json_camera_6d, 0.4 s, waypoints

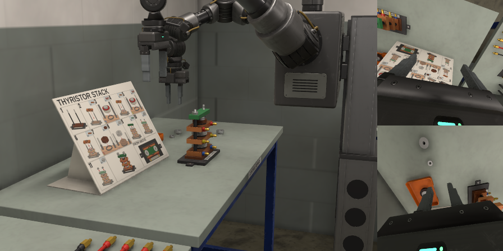R -57 -97 1910, 1 98 22, 94 7 -33, 36. L -95 -143 1367, 0 98 22, -32 21 -92, 110. Base. Camera 487, 0 -98 -22
{"right": {"position": [-0.057, -0.097, 1.910], "rotation": [0.336, -0.208, 0.919, 0.942, 0.065, -0.330], "gripper": 0.036}, "left": {"position": [-0.095, -0.143, 1.367], "rotation": [0.948, 0.065, -0.312, -0.319, 0.209, -0.924], "gripper": 0.110}, "base": [0.000, 0.000, 0.000]}

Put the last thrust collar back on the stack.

{"right": {"position": [-0.071, 0.000, 1.987], "rotation": [0.338, -0.208, 0.918, 0.941, 0.073, -0.330], "gripper": 0.036}, "left": {"position": [-0.095, -0.143, 1.367], "rotation": [0.948, 0.065, -0.312, -0.319, 0.209, -0.924], "gripper": 0.110}, "base": [0.000, 0.000, 0.000]}
